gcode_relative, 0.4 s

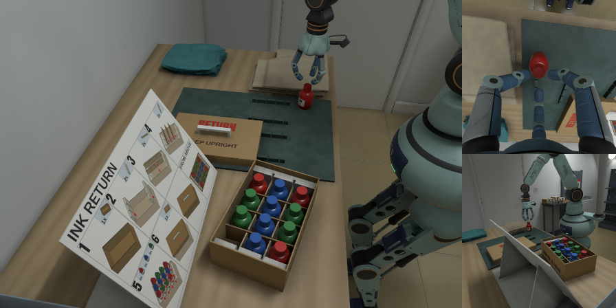R 350 -187 125, 0 1 -100, 40 91 1, 36, tips 0 -26 147, 23 13 147, -22 13 147. Base. Camera 418 824 732, 13 -71 -69, -98 -17 -1

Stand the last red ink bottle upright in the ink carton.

G91 G1 X0.8 Y0.7 Z-15.2 A0.0 B0.0 C0.0 S34.3
M100 (thumb) 0.0 2.6 -0.3
M100 (index) -2.4 -1.0 -0.3
M100 (middle) 2.6 -1.6 -0.1
